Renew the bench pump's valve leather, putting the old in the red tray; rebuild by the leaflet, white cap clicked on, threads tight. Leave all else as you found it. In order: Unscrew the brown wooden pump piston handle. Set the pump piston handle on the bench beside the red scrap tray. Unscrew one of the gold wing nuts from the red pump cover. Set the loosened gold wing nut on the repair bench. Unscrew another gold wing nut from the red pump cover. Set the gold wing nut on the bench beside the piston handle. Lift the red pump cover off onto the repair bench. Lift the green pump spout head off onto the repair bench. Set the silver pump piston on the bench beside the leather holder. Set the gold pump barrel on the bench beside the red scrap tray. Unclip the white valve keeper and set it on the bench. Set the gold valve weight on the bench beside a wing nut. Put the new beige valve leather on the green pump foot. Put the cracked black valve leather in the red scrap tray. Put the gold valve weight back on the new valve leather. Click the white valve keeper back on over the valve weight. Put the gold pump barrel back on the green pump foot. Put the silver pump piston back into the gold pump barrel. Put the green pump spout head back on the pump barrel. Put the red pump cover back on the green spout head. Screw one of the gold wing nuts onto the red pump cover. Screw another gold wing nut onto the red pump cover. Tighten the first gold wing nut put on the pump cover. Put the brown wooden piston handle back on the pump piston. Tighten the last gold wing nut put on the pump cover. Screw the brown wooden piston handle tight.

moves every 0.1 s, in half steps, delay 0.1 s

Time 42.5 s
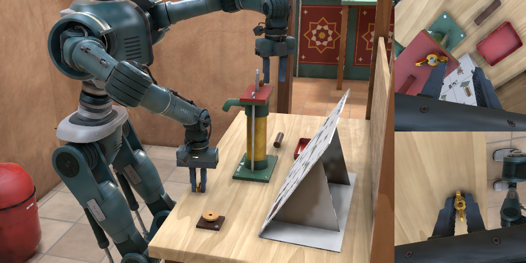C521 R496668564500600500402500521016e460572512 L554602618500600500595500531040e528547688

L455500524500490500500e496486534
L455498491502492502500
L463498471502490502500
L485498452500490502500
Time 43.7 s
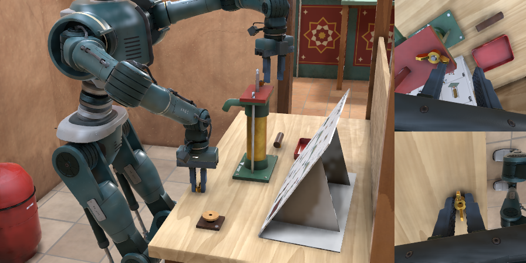C521 R496668564500600500402500521016e460572512 L554602617500600499586500551040e528546686

L452500526502490500500
L452500493502490500500
L463498471500490500500
L487500453500490502500
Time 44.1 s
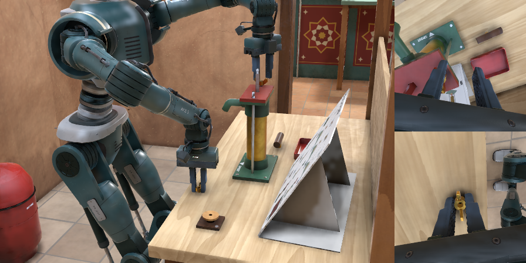C521 R496668564500600500402500521016e460572512 L545602620501600500581499559039e527544692

L514500446500490502500
L536500460500490502500
L540500483500490500500
L502504502e498494502
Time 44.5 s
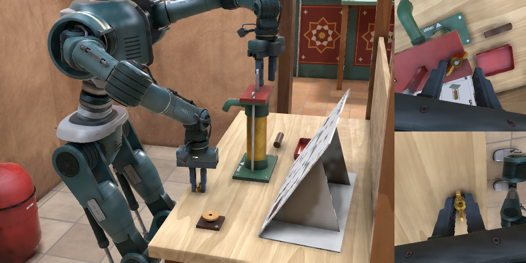C521 R496668564500600500402500521016e460572512 L550602612499600500577500564040e527545683

L462508507
L460508505
L484506501
hold
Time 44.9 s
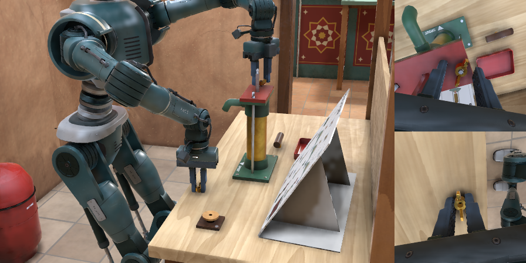C521 R496668564500600500402500521016e460572512 L544603613500600500576500565040e527544686

hold
hold
R500502500500500502520 L500500500500500500468
hold
R500500500
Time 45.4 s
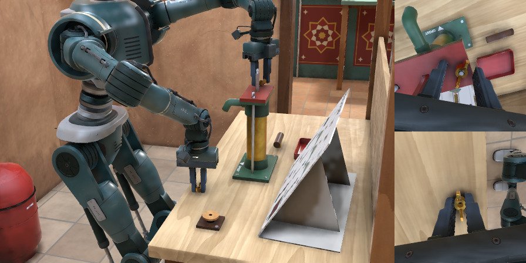C521 R496668564499600500402499521022e460572512 L544604613500600500576500565033e527544686

R504500499500500498500
hold
hold
hold
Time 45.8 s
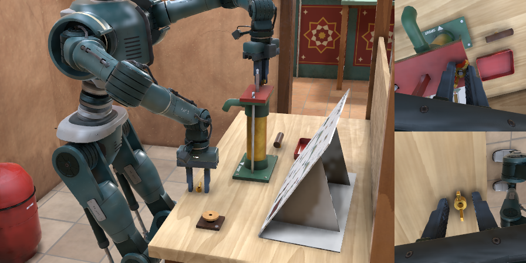C521 R496668564500600500402500521036e460572512 L544603613500600500576500565016e527544686

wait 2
L500498500
L500496500
L500492500
L500490500
hold
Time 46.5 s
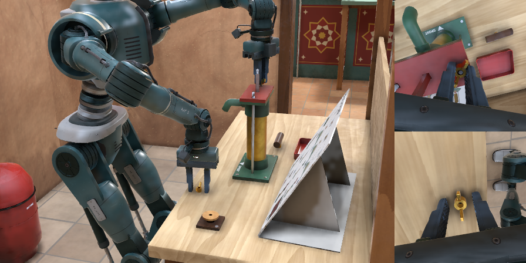C521 R496668564500600500402500521036e460572512 L544602613500600500576500565016e527544686

hold
hold
R500484500500500500540 L500486500
R500464500500500500540 L500472502
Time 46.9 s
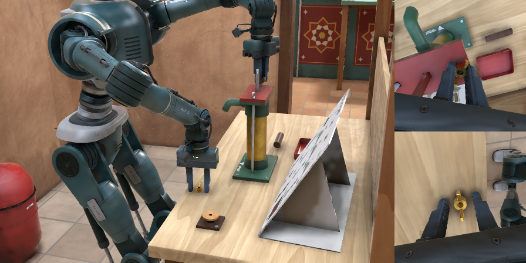C521 R496668564499600500402500521036e460572512 L544602613500600500576500565016e527544686

R500430500500500500540 L500470512500502500500
R500402500500500500540 L501484529500506500500
R506380503500502500539e478434488 L503518551500514500500
R507370505 L505552570500522500500
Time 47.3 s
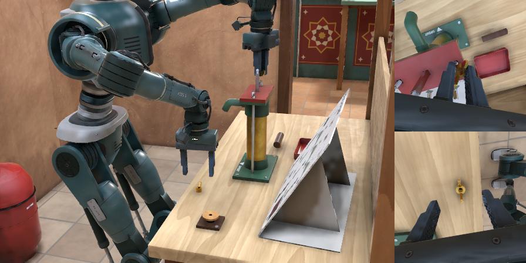C521 R496648564500600500402500521073e456562509 L545598619500600500579500561016e527543692

R511364508500502500500 L506580585500530500500
R516364513500504502500 L506592589500538500500e495540582
R523366517500504502500 L504604586502544500500
R534370525500504502500e518438524 L504610578502546500500
